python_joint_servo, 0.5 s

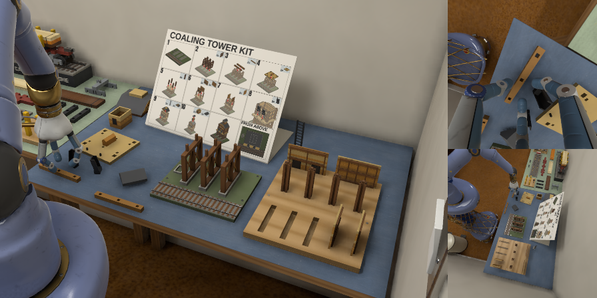R joints -40 59 -4 84 6 38 36, 483 321 22, 0 0 -100, 100 -5 0, 38, tips 0 -27 146, 23 13 147, -23 13 146. Torso joints 573. Base. Camera -232 -472 733, 76 34 -56, 42 -91 1
arm.servo_j([-0.694, 1.030, -0.069, 1.463, 0.102, 0.655, 0.630])
arm.gripper.move(0.038)
arm.move_thumb(0.000, -0.027, 0.146)
arm.move_index(0.023, 0.013, 0.147)
arm.move_middle(-0.023, 0.013, 0.146)
torso.move(0.573)
base.move(0.000, 0.000, 0.000)

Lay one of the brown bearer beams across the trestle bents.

arm.servo_j([-0.689, 1.080, -0.064, 1.447, 0.106, 0.610, 0.626])
